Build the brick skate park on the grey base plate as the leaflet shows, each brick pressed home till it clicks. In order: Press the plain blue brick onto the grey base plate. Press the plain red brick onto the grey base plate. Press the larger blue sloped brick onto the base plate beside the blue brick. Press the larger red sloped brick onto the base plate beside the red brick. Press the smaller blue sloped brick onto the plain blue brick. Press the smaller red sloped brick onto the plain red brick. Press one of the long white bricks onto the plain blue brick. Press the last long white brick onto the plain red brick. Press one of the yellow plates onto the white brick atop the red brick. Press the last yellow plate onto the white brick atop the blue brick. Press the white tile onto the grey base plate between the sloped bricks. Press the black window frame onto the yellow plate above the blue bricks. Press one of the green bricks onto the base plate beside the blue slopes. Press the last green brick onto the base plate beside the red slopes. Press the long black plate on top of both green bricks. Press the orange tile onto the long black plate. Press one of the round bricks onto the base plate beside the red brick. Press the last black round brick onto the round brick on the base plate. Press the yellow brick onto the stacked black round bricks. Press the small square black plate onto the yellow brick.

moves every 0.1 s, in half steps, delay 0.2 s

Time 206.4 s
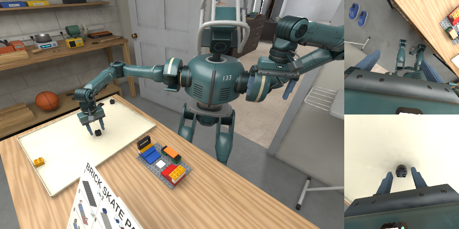C537 R402650410500600500425500434050e421594484 L583578381501600500403501524110e652540405

R500502500
hold
hold
hold
R500500500500500498460
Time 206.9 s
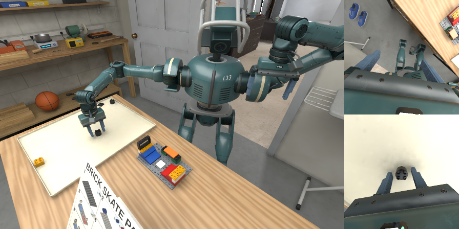C537 R403651410500600499425500434050e421594484 L583578381501600500403501524110e652540405

R500500500500500498460
R500500500500500500460
R500500500500500502460
hold
hold
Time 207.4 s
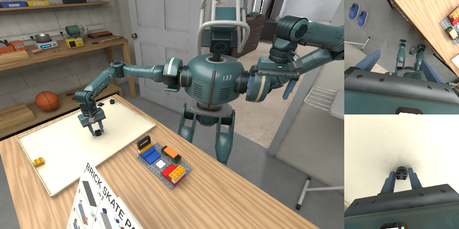C537 R403652410501600500425500434032e421594484 L583578381501600500403501524110e652540405

R500498500
R500486500
R502472498500502500500
R513454494500510500500
